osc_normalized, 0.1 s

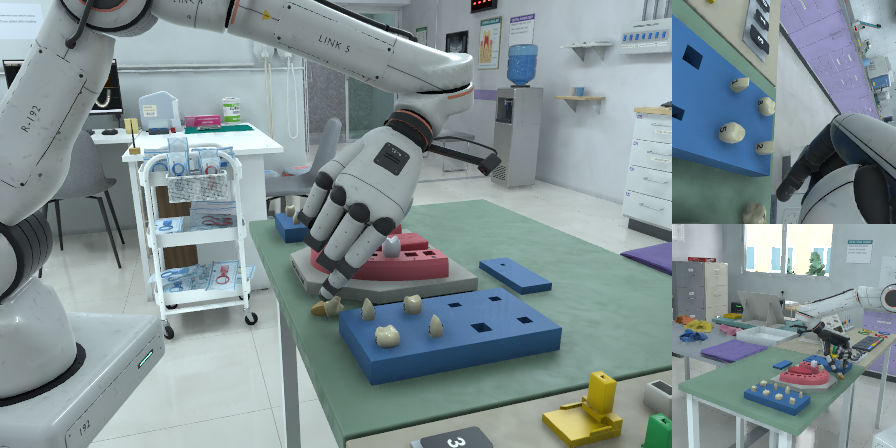R 496 45 53, -49 8 -87, -15 -99 0, 17, tips 21 40 176, 22 94 178, 9 62 105, -14 57 94, -30 56 84. Base. Camera 571 -543 301, -12 95 -28, 99 12 -2

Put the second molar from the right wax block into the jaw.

[0.001, -0.002, -0.042, 0.000, 0.002, 0.013, 0.75, 0.000, 0.000, 0.000, 0.000, 0.000, 0.000, 0.000, 0.000, 0.000, 0.000, 0.000, 0.000, 0.000, 0.000, 0.000, 0.000, 0.000, 0.000]
